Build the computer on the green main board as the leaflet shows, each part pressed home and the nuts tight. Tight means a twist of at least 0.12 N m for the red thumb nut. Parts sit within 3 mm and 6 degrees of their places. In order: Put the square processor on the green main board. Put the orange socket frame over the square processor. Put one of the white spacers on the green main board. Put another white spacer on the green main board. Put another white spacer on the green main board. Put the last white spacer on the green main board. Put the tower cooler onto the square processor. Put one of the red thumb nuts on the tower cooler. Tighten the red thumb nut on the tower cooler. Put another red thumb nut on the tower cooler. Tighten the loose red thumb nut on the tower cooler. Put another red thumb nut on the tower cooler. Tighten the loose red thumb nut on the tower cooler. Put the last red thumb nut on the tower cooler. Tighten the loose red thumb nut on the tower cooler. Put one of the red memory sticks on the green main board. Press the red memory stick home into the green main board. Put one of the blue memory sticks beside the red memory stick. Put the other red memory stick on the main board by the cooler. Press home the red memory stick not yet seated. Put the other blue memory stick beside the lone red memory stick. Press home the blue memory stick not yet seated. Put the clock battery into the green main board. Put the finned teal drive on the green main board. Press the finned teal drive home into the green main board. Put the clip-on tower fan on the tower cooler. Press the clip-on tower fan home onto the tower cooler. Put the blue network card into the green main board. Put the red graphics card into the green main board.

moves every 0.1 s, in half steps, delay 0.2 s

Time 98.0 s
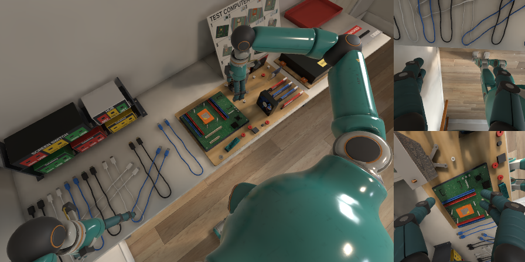C565 R536660369500600496517496402080t500447646i512544647m488543647e611608356 L431648238500600499582500558126t500575645i512426647m488426647e449569168

R539570517t500509500i500488500m500488500
R510602506t500509500i500488500m500488500
R500604500t500511500i500488500m500488500
R500578500t500512500i500487500m500487500e495524504
R500544500t500512500i500494500m500494500
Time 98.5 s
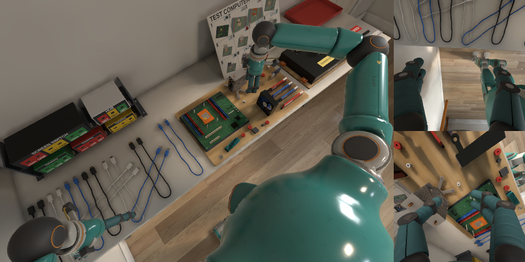C565 R549673375500600495500495400049t500460646i512526647m488526647e620614354 L431648238500600499582500558126t500575645i512426647m488426647e449569168

R500518500t500512500i500494500m500494500
Rt500513500
Rt500504499i500498499m500498499
Rt500510497i500490497m500490497
Rt500504500i500499500m500499500
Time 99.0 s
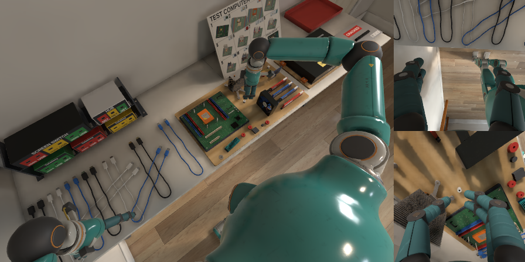C565 R549682375500600495500495400020t500479646i512516647m488516647e620615354 L431648238500600499582500558126t500575645i512426647m488426647e449569168

Rt500508498i500495499m500495499
Rt500517493i500488495m500489495
Rt500501500i500501500m500501500
Rt500496503i500506502m500506502
hold
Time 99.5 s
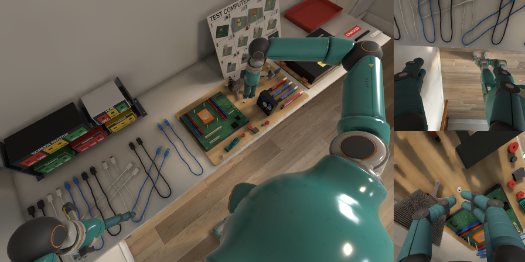C565 R549682375500600495500495400000t500492641i512506644m488506643e620615354 L431648238500600499582500558126t500575645i512426647m488426647e449569168

hold
hold
Rt500499500
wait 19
R500526500498500499500
R500550500
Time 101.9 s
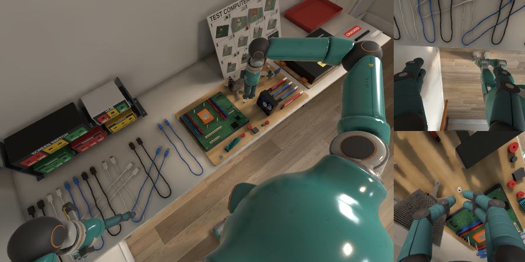C565 R549682375500600495500495400013t500484645i512514647m488514647e620615354 L431648238500600499582500558126t500575645i512426647m488426647e449569168

R500560500
R500552500
R500538500
R500518500
R500506500
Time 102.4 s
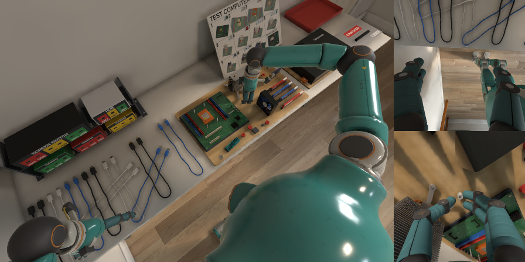C565 R549694374500600494500494400013t500484645i512514647m488514647e618621355 L431648238500600499582500558126t500575645i512426647m488426647e449569168

hold
Rt500504500i500496500m500496500
Rt500505500i500495500m500495500
Ri500495500m500495500
Rt500505500i500495500m500495500
Rt500505500i500495500m500495500
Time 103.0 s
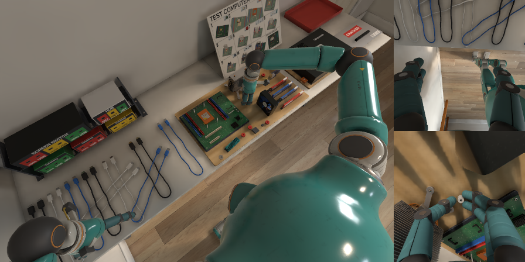C565 R549695375500600494500494400007t500487646i512511647m488511647e618622355 L431648238500600499582500558126t500575645i512426647m488426647e449569168

Rt500501500i500495500m500494500
Rt500501499i500500499m500499499
hold
hold
Ri500501500
